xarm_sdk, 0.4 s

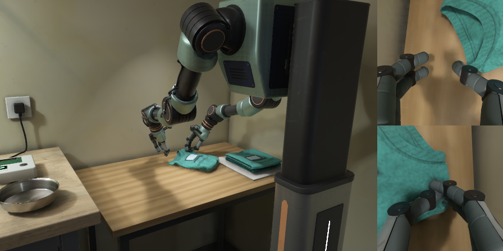R 676 -63 37, 36 45 -82, 91 3 42, 0, tips 0 -2 144, 12 -6 143, -12 7 148. L 665 85 54, 32 -36 -88, -95 -14 -29, 32, tips 0 26 145, 12 -23 147, -12 -24 147. Base. Camera -584 654 520, 84 -48 -24, -49 -87 1
right.set_servo_cartesian([675.5, -62.6, 36.6, 152.7, -23.4, 103.6])
right.set_gripper_position(0)
right.move_thumb(0.0, -2.4, 144.0)
right.move_index(11.5, -6.1, 143.5)
right.move_middle(-11.5, 7.2, 147.6)
left.set_servo_cartesian([665.2, 85.2, 53.7, -161.9, -22.8, -88.6])
left.set_gripper_position(216)
left.move_thumb(0.0, 25.5, 145.4)
left.move_index(11.5, -23.4, 146.6)
left.move_middle(-11.5, -23.8, 146.7)
base.move(0.0, 0.0, 0.0)

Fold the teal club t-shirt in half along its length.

right.set_servo_cartesian([675.8, -62.6, 36.5, 152.7, -23.4, 103.6])
right.move_thumb(0.0, 8.4, 138.5)
right.move_index(11.5, -10.2, 141.5)
right.move_middle(-11.5, -6.5, 141.4)
left.set_servo_cartesian([646.0, 76.3, 63.5, -169.5, -19.5, -77.6])
left.set_gripper_position(227)
left.move_thumb(0.0, 26.1, 145.4)
left.move_index(11.5, -24.6, 147.2)
left.move_middle(-11.5, -24.8, 147.1)
base.move(0.0, 0.1, 0.0)
